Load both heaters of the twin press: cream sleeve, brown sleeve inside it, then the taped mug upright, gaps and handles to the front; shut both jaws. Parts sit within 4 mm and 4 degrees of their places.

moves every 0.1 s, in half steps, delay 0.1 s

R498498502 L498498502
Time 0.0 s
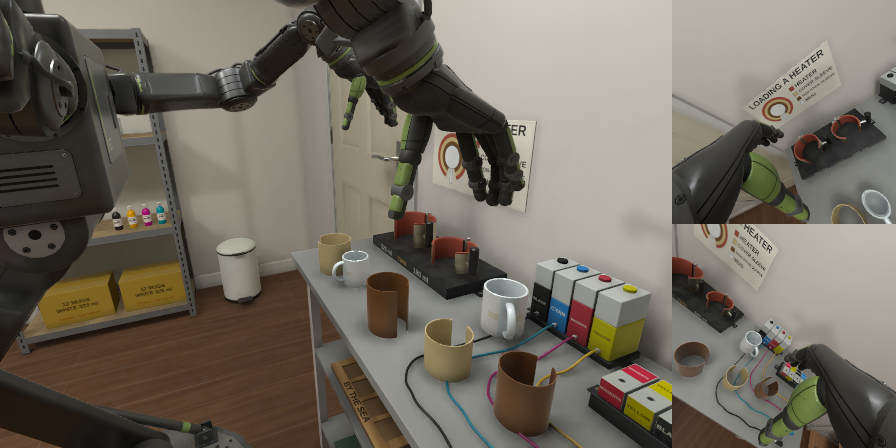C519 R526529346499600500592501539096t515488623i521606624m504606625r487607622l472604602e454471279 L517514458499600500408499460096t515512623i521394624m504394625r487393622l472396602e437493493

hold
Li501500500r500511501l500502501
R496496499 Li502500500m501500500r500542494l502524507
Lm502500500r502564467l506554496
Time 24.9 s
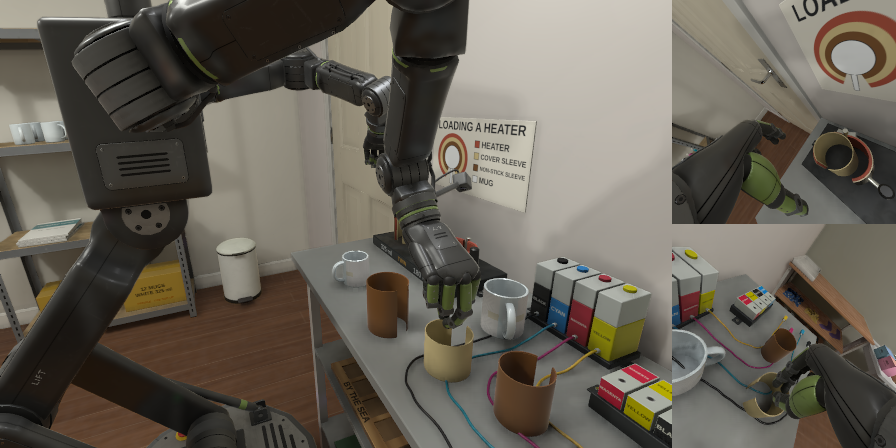C519 R535577364500600500539500408002t515535625i524553626m507552626r490540566l479539559e517470342 L528549476500600501492501400093t515507624i524399625m506399625r490460566l479461559e476482504

Rt500506500
Rt500505500
Rt500504499i499498499m500498499
Rt501505498i499497499m500497499r500501498l500501498
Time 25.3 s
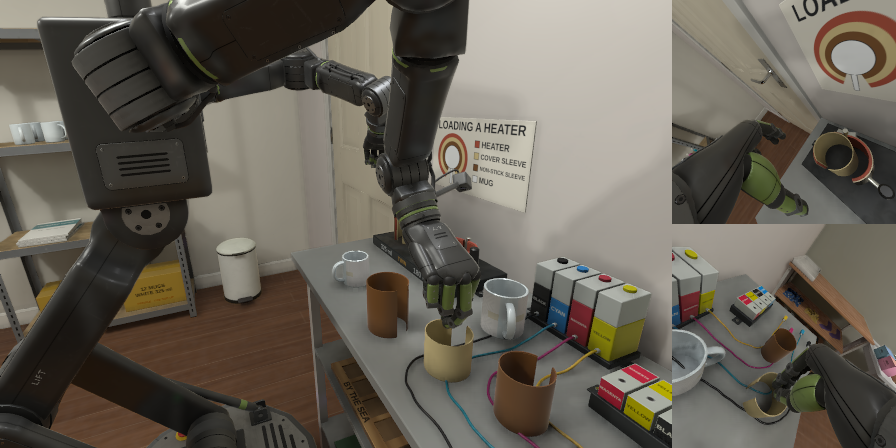C519 R535577364500600500539500408000t515541625i524550626m507551626r490540566l479539559e517470342 L528549476500600501492501400093t515507624i524399625m506399625r490460566l479461559e476482504

Rt500503499i500498499m500498499r500500497
Rt500503499i500498499r500500497l500500498
Rm499498499r500501498l500500498
Rr500501498
Rt500504499
Rm500498499r500500499
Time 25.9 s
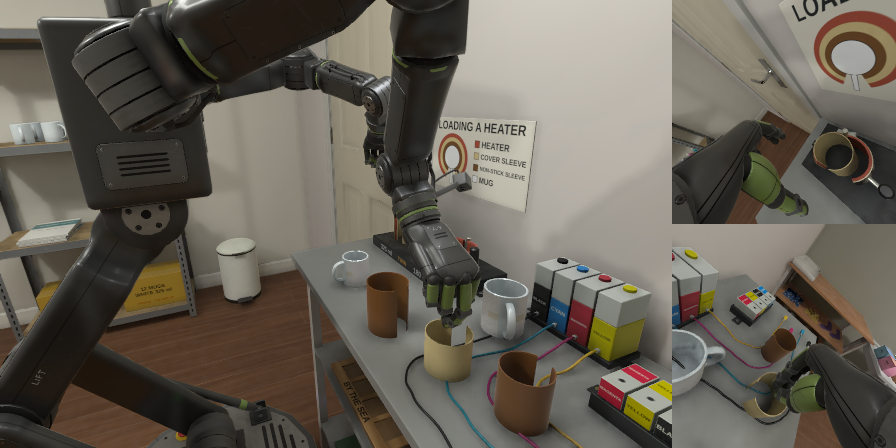C519 R535577364500600500539500408000t515541625i524550625m506550625r490541563l478539556e517470342 L528549476500600501492501400093t515507624i524399625m506399625r490460566l479461559e476482504

Rr500500499l501500499
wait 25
R498488500
R498474500t500495500i501506501m500507501r500500501l500500501e491492477
R496452502t500476502i503524503m501520502r500500502l500500502e485494457
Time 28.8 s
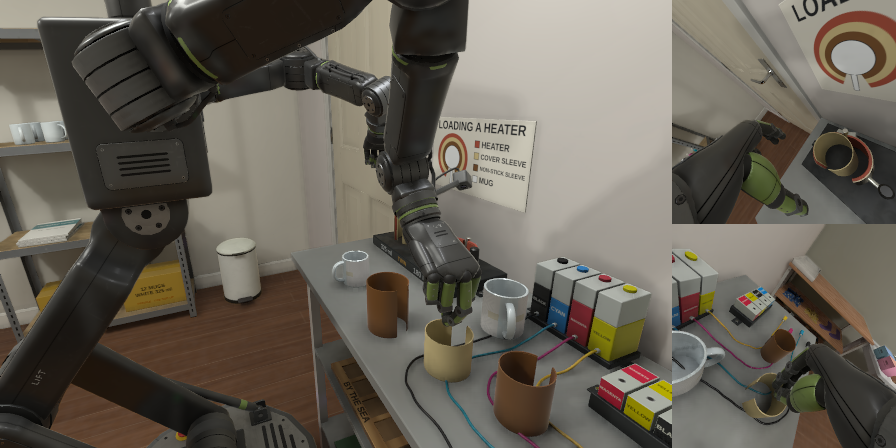C519 R535576364500600500539500408000t515541625i524550625m506550625r490541561l479540555e517469342 L528549476500600501492501400093t515507624i524399625m506399625r490460566l479461559e476482504

R496434502t500463501i500541501m501539501r500499503l500500503e479492447
R498426500t500463499i500533500m500538499r500499503l500500503e477480457
R498430500i498524497r500500502
R498446502r500500502
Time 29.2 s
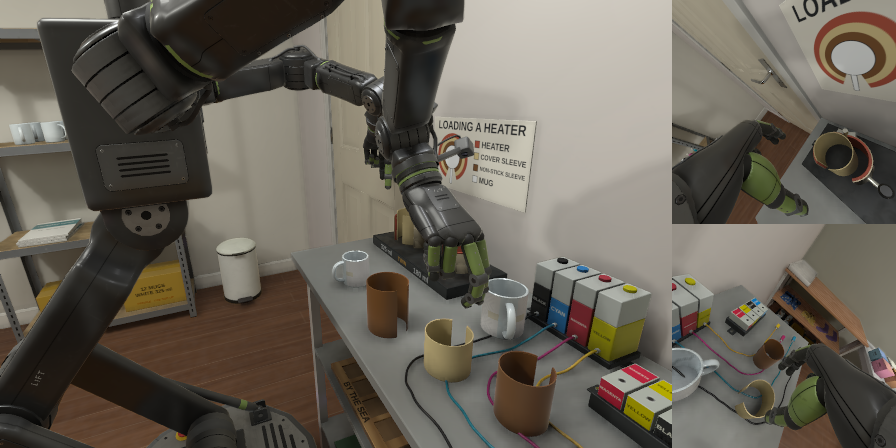C519 R535562363500600500539500408069t515504626i525588627m507590626r490540565l479539558e512466332 L528549476500600501492501400093t515507624i524399625m506399625r490460566l479461559e476482504

R498466502i499505499l500500501
R498484502
hold
hold
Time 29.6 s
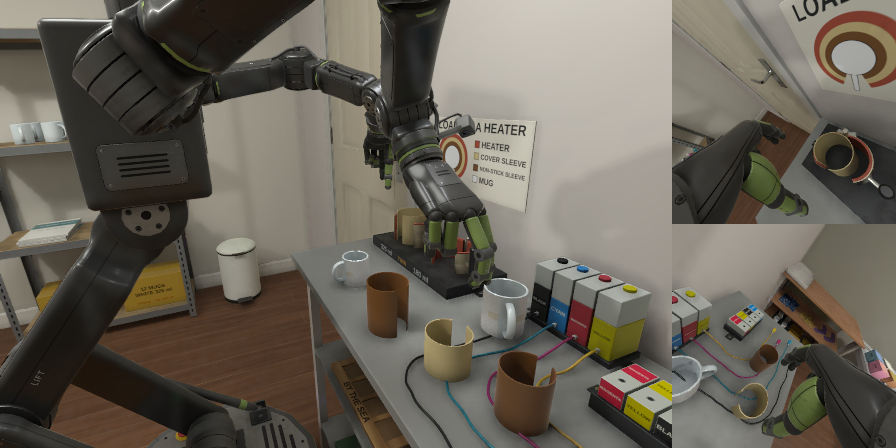C519 R535556364500600500539500408083t515498624i524595626m506595625r490540566l478539560e509462329 L528549476500600501492501400093t515507624i524399625m506399625r490460566l479461559e476482504

hold
R498496498
R498494494500502500500
R501492486500504498500
R503488478498506496500
R504484470496508496500e489488487
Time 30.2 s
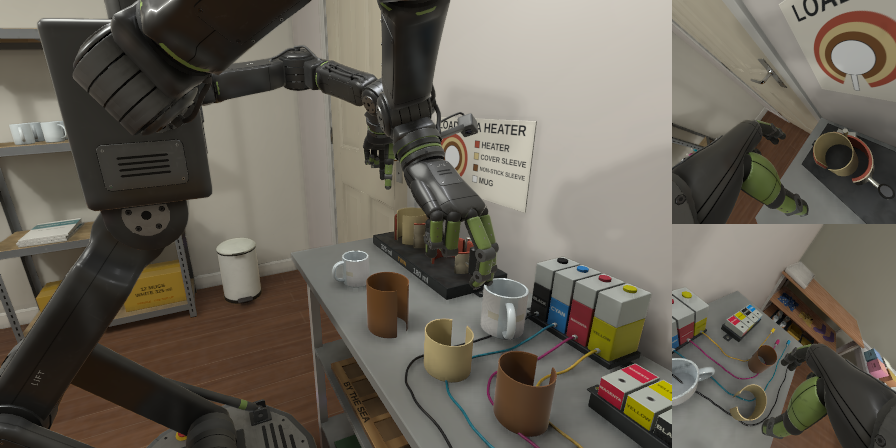C519 R536555362500600500537500407083t515498624i524595626m506595625r490540566l478539560e508462328 L528549476500600501492501400093t515507624i524399625m506399625r490460566l479461559e476482504

R504480464496510498500e485484485
R504478458498512496500e479484479
R503476452498514496500e476486473
R499474448498514496500e472488468
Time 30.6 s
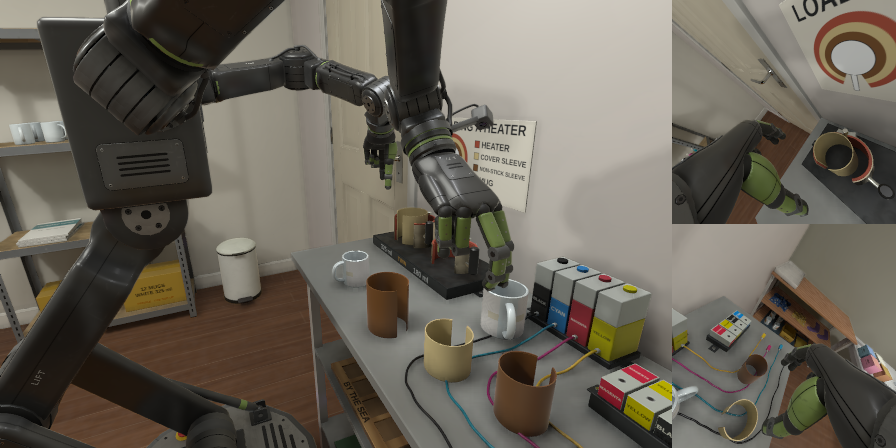C519 R537552354503600498531497405083t515498624i524595626m506595625r490540566l478539560e505459324 L528549476500600501492501400093t515507624i524399625m506399625r490460566l479461559e476482504

R497474442498516496500e468488466
R494476440498518496500e464490464
R490478437500520496500e462492464
R484480437502520498500e458496459
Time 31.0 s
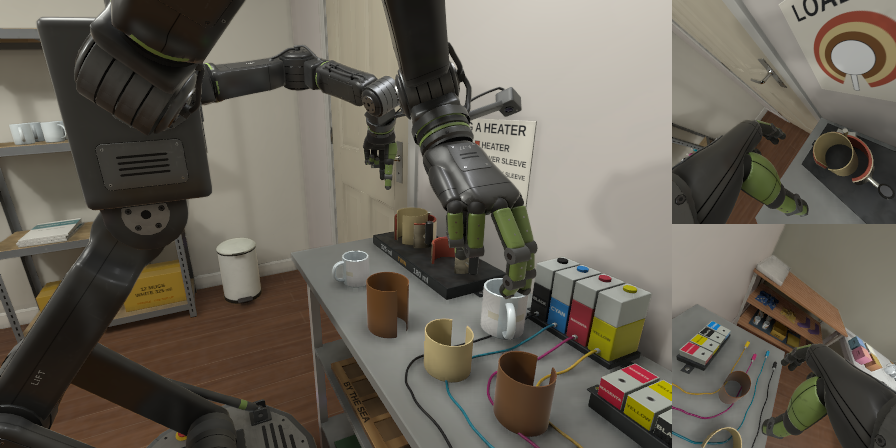C519 R537547341505600497519496402083t515498624i524595626m506595625r490540566l478539560e497456315 L528550476500600501492501400093t515507624i524399625m506399625r490460566l479461559e476482504

R480484439504520498500e456502457
R475490440504522500500e457508455
R471496444506522500500e455514455
R469504450508520500500e455520455
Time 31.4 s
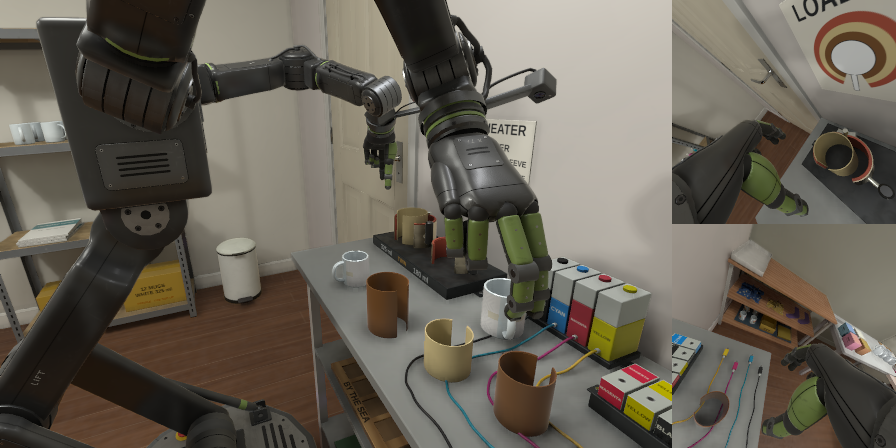C519 R533544328506600499503499400083t515498624i524595626m506595625r490540566l478539560e487457305 L528549476500600501492501400093t515507624i524399625m506399625r490460566l479461559e476482504

R468512458510518501500e456528457
R468518466512518501500e458536459
R467524476514516503500e462544462
R471530486514514503500e468550464
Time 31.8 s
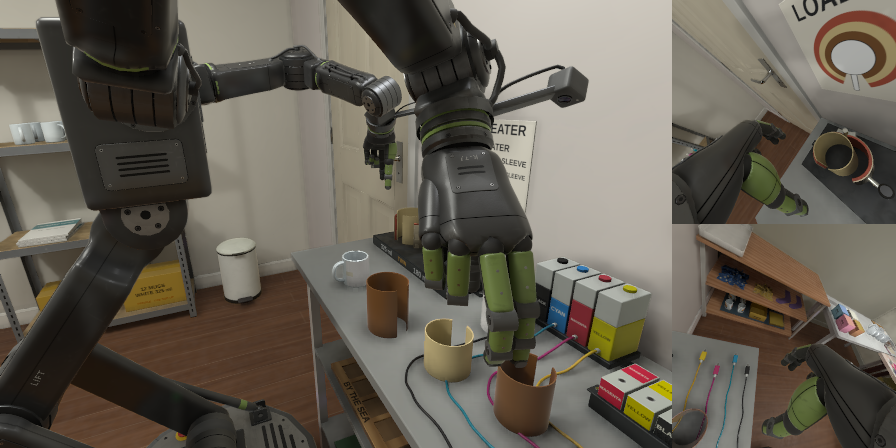C519 R527547318506600507488508401083t515498624i524595626m506595625r490540566l478539560e476463295 L528550476500600501492501400093t515507624i524399625m506399625r490460566l479461559e476482504

R474536496514512503500e474558468
R477540509516508503500e480564473
R481542521516504503500e487566479
R486542531516502503500e499566488
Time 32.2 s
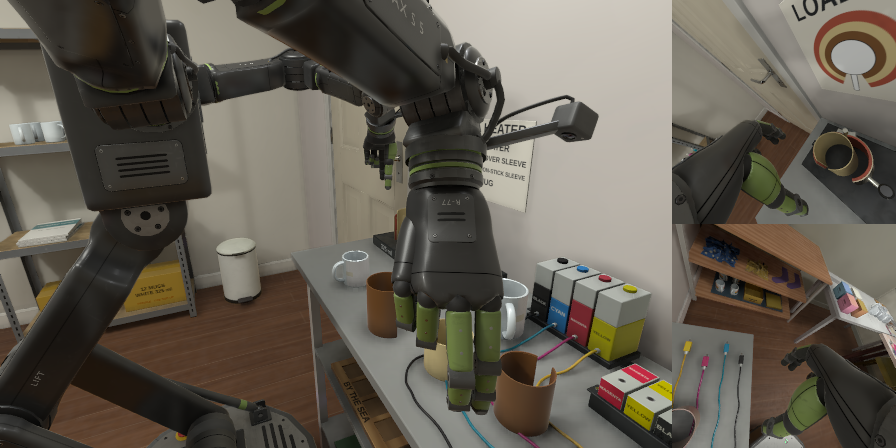C519 R522555317504598519479519404083t515498624i524595626m506595625r490540566l478539560e470475288 L528549476500600501492501400093t515507624i524399625m506399625r490460566l479461559e476482504

R489542543516498503500e504568492
R497536552514494503500e514566497
R500534560514490503500e522560507
R502528564512488503500e529556510
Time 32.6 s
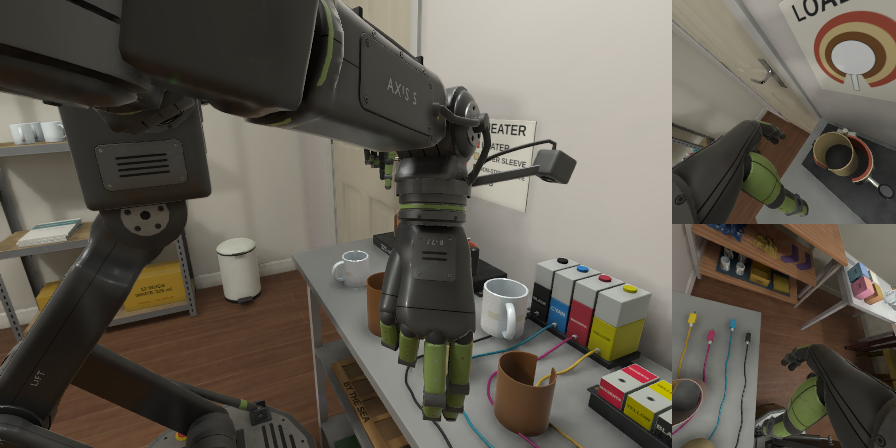C519 R520564327502595530480530407083t515498624i524595626m506595625r490540566l478539560e471489286 L528549476500600501492501400093t515507624i524399625m506399625r490460566l479461559e476482504

R504522566510486503500e535550516
R506516568506484500500e541538520
R508510567502482500500e545534525
R510504563500480500500e546528529
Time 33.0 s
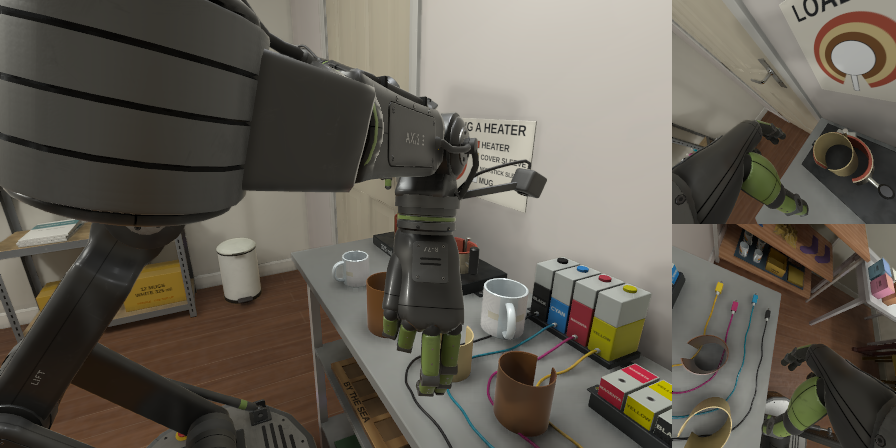C519 R521570341496593537489536407083t515498624i524595626m506595625r490540566l478539560e479500290 L528550476500600501492501400093t515507624i524399625m506399625r490460566l479461559e476482504

R511500559498478498500e548512531
R513496555496478496500e548504533
R513490549494480496500e546502535
R513488543492480496500e544496535
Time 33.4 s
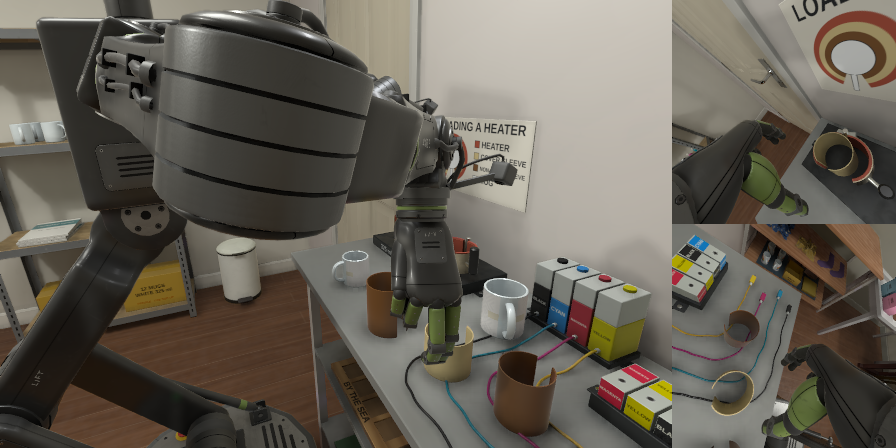C519 R524571354492594534505535406083t515498624i524595626m506595625r490540566l478539560e489504297 L528549476500600501492501400093t515507624i524399625m506399625r490460566l479461559e476482504

R514484537490480493500e542488535
R514482531488482493500e540484534
R515480525486482493500e536480532
R515478517484484493500e532476530
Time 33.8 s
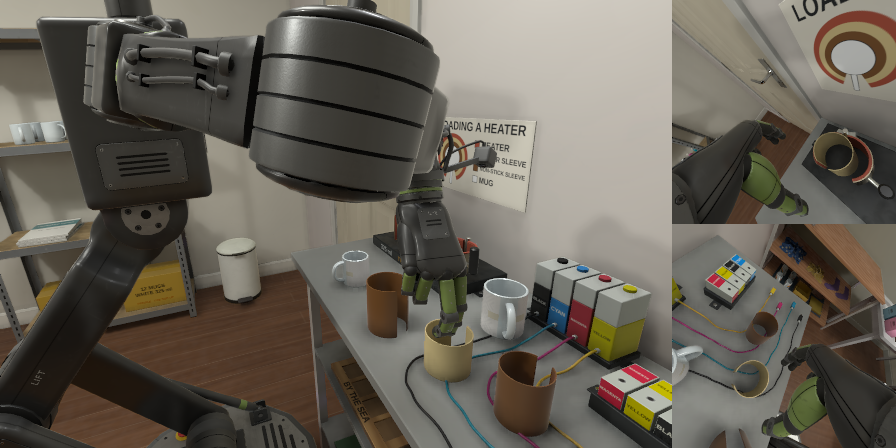C519 R527568362491596526520527406083t515498624i524595626m506595625r490540566l478539560e499502305 L528550476500600501492501400093t515507624i524399625m506399625r490460566l479461559e476482504

R515478511484486493500e528476530
R514478509484488493500e525476525
R514478505484490493500e523474525
R512478501486492493500e517476521
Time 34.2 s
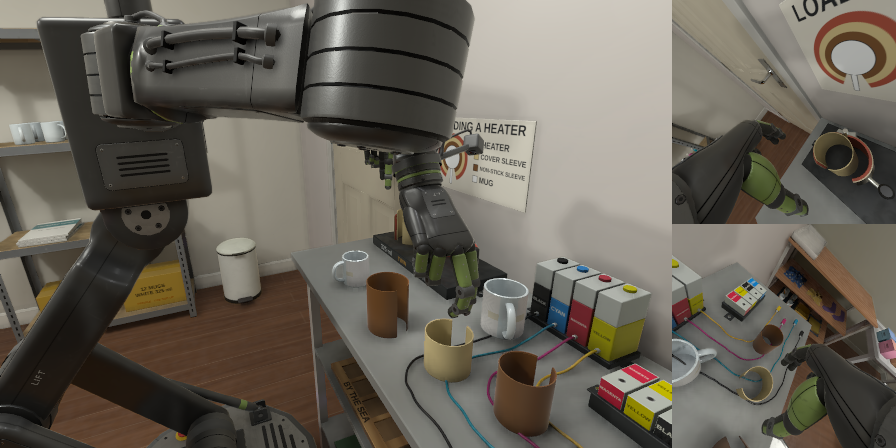C519 R531564364494599514532515407083t515498624i524595626m506595625r490540566l478539560e505496311 L528549476500600501492501400093t515507624i524399625m506399625r490460566l479461559e476482504

R510480501488494493500e513482515
R508482500488496493500e511484517
R508486498490496495500e509482513
R506488498492496498500
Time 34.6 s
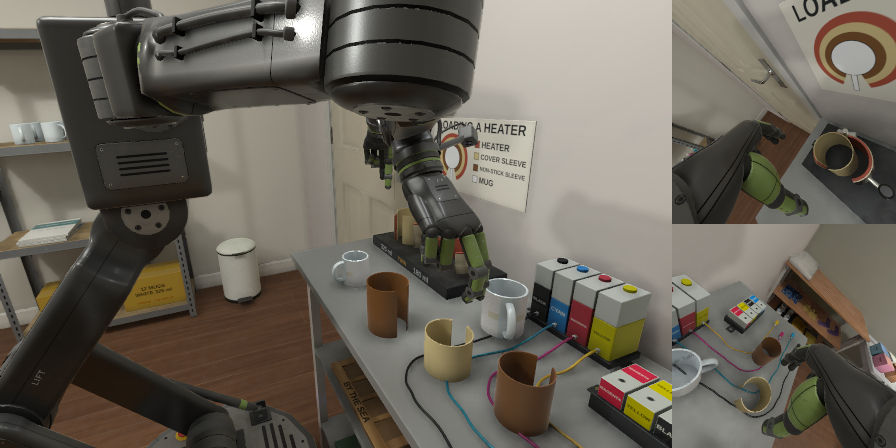C519 R534560364498600504537504407083t515498624i524595626m506595625r490540566l478539560e508492315 L528549476500600501492501400093t515507624i524399625m506399625r490460566l479461559e476482504

R502490500496498498500
R498494500498500498500
hold
R498498502
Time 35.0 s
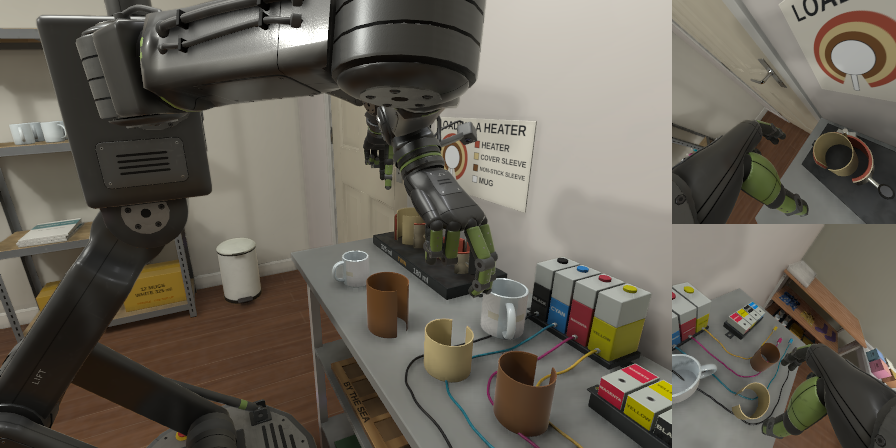C519 R536558363500600500539500408083t515498624i524595626m506595625r490540566l478539560e509490316 L528550476500600501492501400093t515507624i524399625m506399625r490460566l479461559e476482503

hold
hold
R498504502
R498516500
R498532500
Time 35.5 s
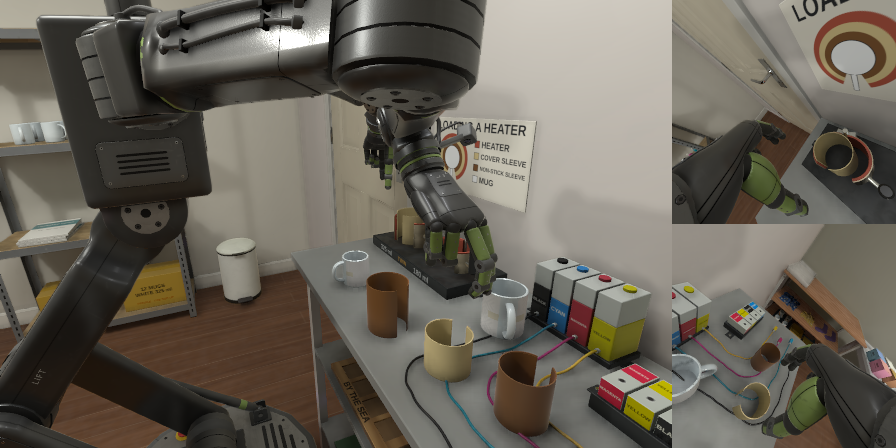C519 R536560363500600500539500408083t515498624i524595626m506595625r490540566l478539560e509490316 L528549476500600501492501400093t515507624i524399625m506399625r490460566l479461559e476482504

R496546500
R496552502e509516515
R498550502500502500500e509514515
R498536502e505520510
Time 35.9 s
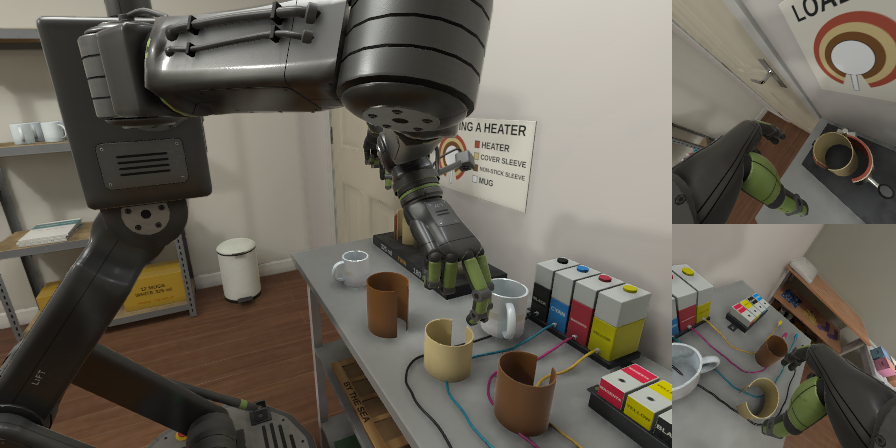C519 R535570363500600500539500408083t515498624i524595626m506595625r490540566l478539560e510494318 L528550476500600501492501400093t515507624i524399625m506399625r490460566l479461559e476482504

R498522500e502514504
hold
hold
hold
R496508504
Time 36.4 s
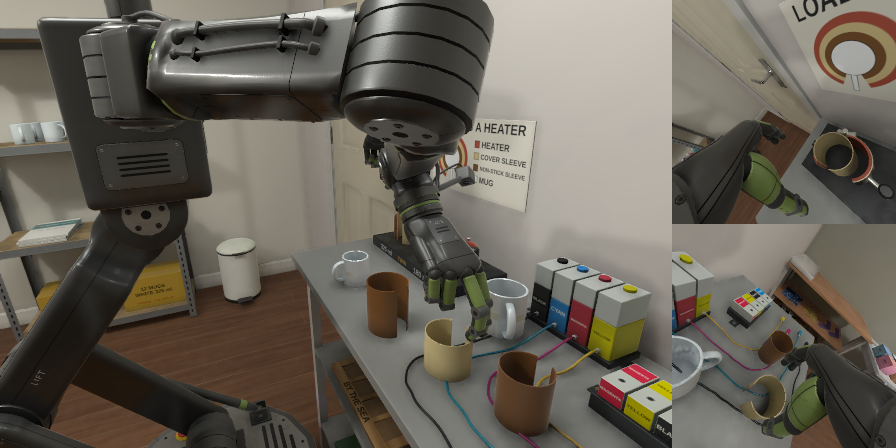C519 R535575363500600500538500407083t515498624i524595626m506595625r490540566l478539560e511497319 L528549476500600501492501400093t515507624i524399625m506399625r490460566l479461559e476482504

R496522506498498498500
R496534506
R496538504500498500500t500504500i500496500m500496500
R498534504t500506501i500498500m500498500r500500499l501500499
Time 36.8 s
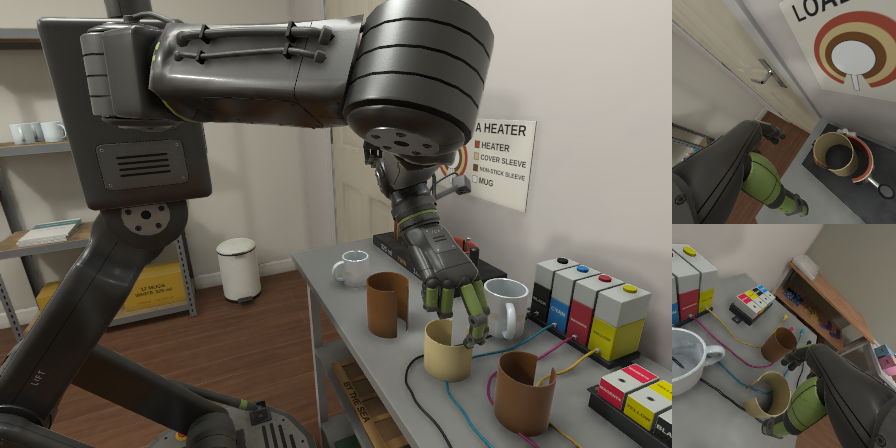C519 R535578364500600500539499408083t515498624i524595626m506595625r490540566l478539560e512499321 L528549476500600501492501400093t515507624i524399625m506399625r490460566l479461559e476482504

R498524502t500504500i500497500m500497500r500501500l501500500
R498510500t500505500m500498500r500500499
Rt500499500i500501500m500499500r500500501
Rt500499500i500499500
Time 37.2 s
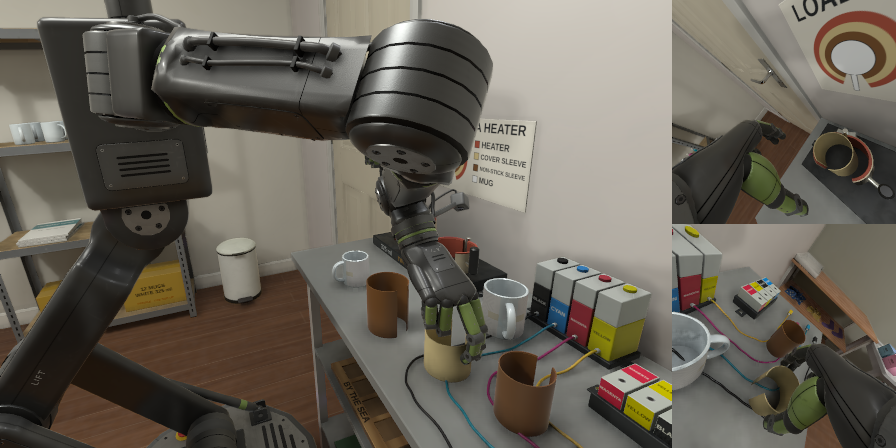C519 R535585364500600500539500408075t515503625i524592626m506592625r490540566l479540559e512502322 L528549476500600501492501400093t515507624i524399625m506399625r490460566l479461559e476482504

Rt500504500i500496500m500495500
R498498502t500504500
Rt500504500i500496500m500495500
Rt500504500i500496500m500495500
Ri500496500m500495500
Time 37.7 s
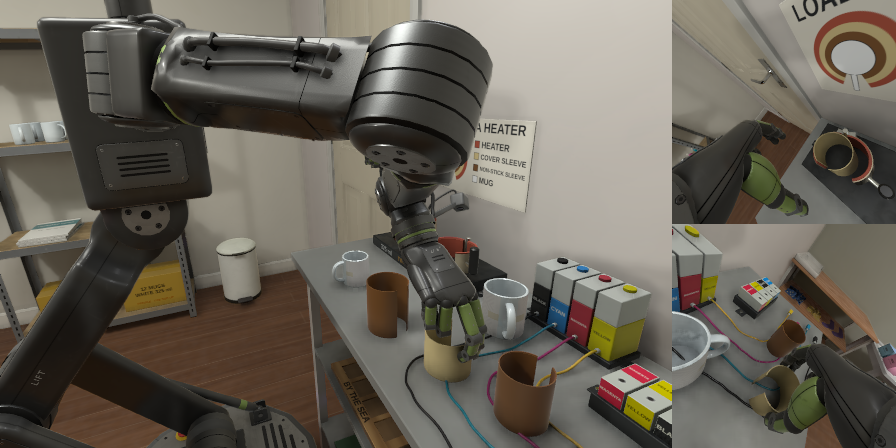C519 R535585364500600500539500408066t515506625i524588626m506587625r490540567l479539560e512502322 L528549476500600501492501400093t515507624i524399625m506399625r490460566l479461559e476482504

Rt500499500i500496500m500501500
Rt500502500i500499500m500499500r500500499
Rt500508500i499498500m500497499r500500497l500500498
hold
Rt501508500m500496500r500500497l500500497
Ri500497500m500496500r500500497
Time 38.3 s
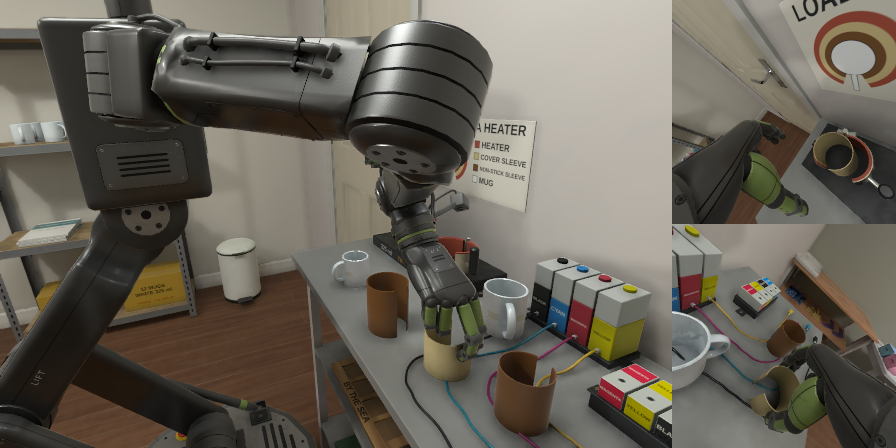C519 R535585364500600500539500408064t515507624i524586625m506585625r490540565l479540558e512502322 L528549476500600501492501400093t515507624i524399625m506399625r490460566l479461559e476482504

Rr500500497l500500498
Rt500507500r500500497l500500498
R498496500r500500497l500501498
R498484500
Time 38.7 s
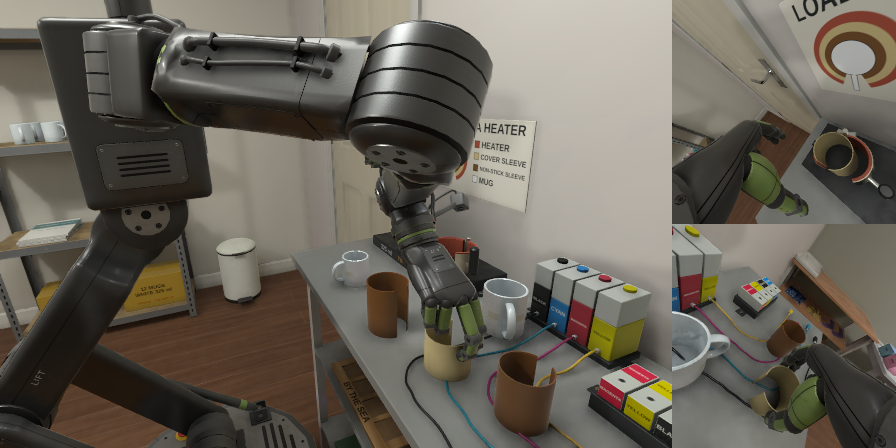C519 R535585364500600500539500408063t515508624i524586625m506585625r491540561l479540555e512502322 L528549476500600501492501400093t515507624i524399625m506399625r490460566l479461559e476482504

R498470502r500501498l500501498
R498446504500498500500e498472492
R500424508498492500500e499458490
R503408520498480500500r499501499
